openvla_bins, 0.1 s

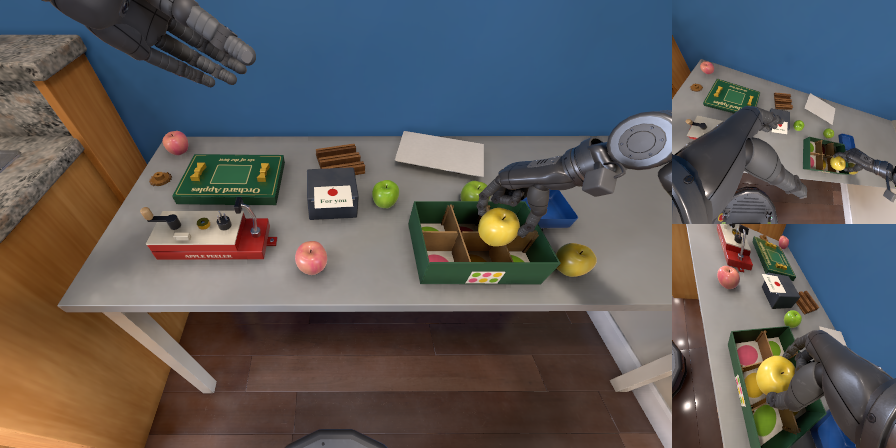R 301 -9 566, -3 73 69, -71 -50 50, 39, tips 15 9 125, 15 82 125, 6 45 63, -10 42 56, -22 42 51. L -97 -172 315, 81 37 46, 28 44 -85, 96, tips 15 12 123, 21 -106 124, 4 -106 125, -13 -107 122, -28 -104 102. Base. Head 0 46. Camera 572, 0 -66 -75

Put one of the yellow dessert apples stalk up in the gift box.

128 128 128 128 128 128 64 128 128 128 128 128 128 128 128 128 128 128 128 128 128 128 128 128 128 128 128 128 255 128 128 128 128 128 128 128 128 128 128 128 128 128 128 128 128 128 128 128 128
